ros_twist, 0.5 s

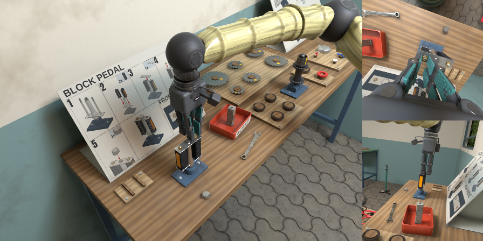R 732 -214 149, -1 0 -100, 41 91 0, 15. Camera 525 294 667, 31 -68 -66, -93 -37 -6

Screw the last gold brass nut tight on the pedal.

twist: {linear: {x: -0.019, y: -0.019, z: 0.001}, angular: {x: -0.01, y: -0.01, z: -1.45}}
gripper: {position: 0.006}
